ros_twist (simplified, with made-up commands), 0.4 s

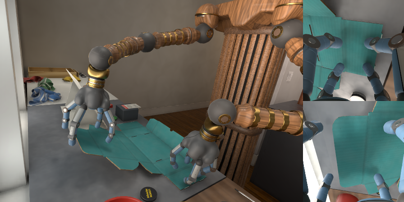R 897 -18 989, 17 0 -99, -70 70 -12, 160, tips 0 -90 179, 90 0 179, 0 90 179, -89 0 179. L 585 236 890, 0 -29 -96, -73 66 -20, 69, tips 0 44 179, 44 0 179, 0 -44 179, -44 1 179. Base. Camera 1061 598 1323, -57 -77 -29, -82 56 11

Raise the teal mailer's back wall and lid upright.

right_twist: {linear: {x: -0.020, y: -0.001, z: -0.061}, angular: {x: 0.00, y: 0.00, z: 0.00}}
right_gripper: {position: 0.160}
right_thumb: {thumb_x: 0.000, thumb_y: 0.000, thumb_z: 0.000}
right_index: {index_x: 0.000, index_y: 0.000, index_z: 0.000}
right_middle: {middle_x: 0.000, middle_y: 0.000, middle_z: 0.000}
right_ring: {ring_x: 0.000, ring_y: 0.000, ring_z: 0.000}
left_twist: {linear: {x: 0.000, y: 0.001, z: 0.000}, angular: {x: 0.00, y: 0.00, z: 0.00}}
left_gripper: {position: 0.079}
left_thumb: {thumb_x: 0.000, thumb_y: 0.000, thumb_z: 0.000}
left_index: {index_x: 0.000, index_y: 0.000, index_z: 0.000}
left_middle: {middle_x: 0.000, middle_y: 0.000, middle_z: 0.000}
left_ring: {ring_x: -0.003, ring_y: -0.003, ring_z: 0.002}
cmd_vel: {linear: {x: 0.000, y: 0.000}, angular: {z: 0.000}}
